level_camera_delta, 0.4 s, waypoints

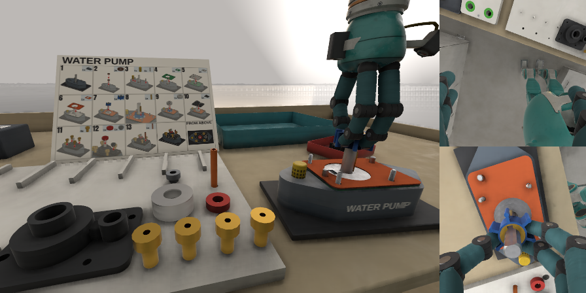R 192 69 268, 1 100 -1, -12 -1 -99, 21, tips 0 -21 146, 12 21 147, -12 13 146. L -355 -210 -18, 0 100 0, 88 0 48, 126, tips 0 75 145, 12 -74 147, -12 -74 147. Base. Head -29 18. Camera 188, 0 31 95, 100 0 0

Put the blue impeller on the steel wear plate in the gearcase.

R500510500500500500485t500508497i500493498m500495498 L500500500 B500500500 E501499
